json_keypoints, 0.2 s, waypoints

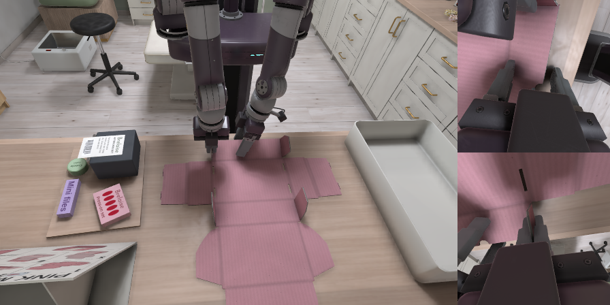R 406 -87 867, -17 0 -98, 0 -100 0, 7. L 379 5 845, 4 -30 -95, -100 0 -5, 60. Base. Camera 927 -102 1446, -65 9 -76, 8 100 5
{"right": {"points": [426.4, -87.7, 984.7, 405.6, -73.6, 866.6, 405.5, -100.9, 866.5]}, "left": {"points": [373.7, 40.7, 959.4, 338.9, 5.4, 843.0, 419.1, 5.0, 846.8]}, "base": [0.0, 0.0, 0.000]}

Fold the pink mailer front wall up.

{"right": {"points": [456.4, -97.1, 977.0, 414.0, -79.5, 865.7, 413.0, -99.4, 864.7]}, "left": {"points": [368.0, 33.2, 958.8, 347.6, -2.5, 840.6, 418.3, -2.7, 850.0]}}
